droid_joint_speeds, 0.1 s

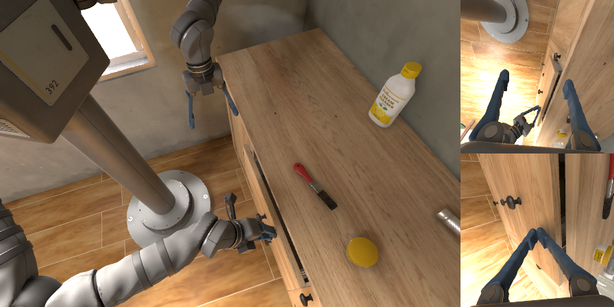R joints 46 41 -69 87 60 -49 -59, 645 -188 163, 53 30 -79, 69 39 61, 0. L joints 75 36 -82 121 111 -107 57, 427 79 340, 6 -12 -99, 87 49 -1, 124. Camera 643 -361 902, -20 49 -85, 97 22 -10

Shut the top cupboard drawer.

[0.01, -0.01, 0.00, -0.03, 0.02, 0.01, -0.03, 1.00, 0.00, 0.00, 0.00, 0.00, 0.00, 0.00, -0.01, 0.00]
